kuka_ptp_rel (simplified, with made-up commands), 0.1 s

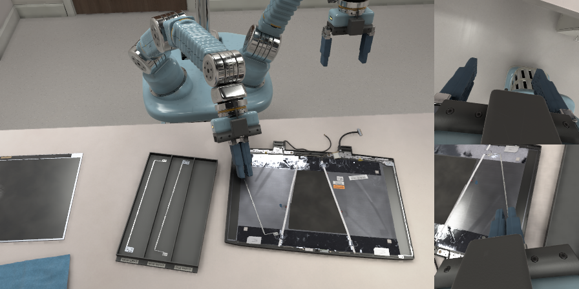R joints -40 50 -27 39 -9 55 14, 737 22 25, 72 11 -68, 15 -99 0, 7. L joints -13 2 -5 72 -21 93 1, 459 321 75, 25 0 -97, -1 -100 0, 90. Torso joints 251. Camera 1211 -85 716, -62 6 -78, 12 99 -1

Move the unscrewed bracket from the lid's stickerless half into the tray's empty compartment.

R: PTP_REL {A1 -0.06, A2 -0.08, A3 -0.03, A4 0.30, A5 -0.04, A6 -0.21, A7 0.05}
R: GRIP(8.3)
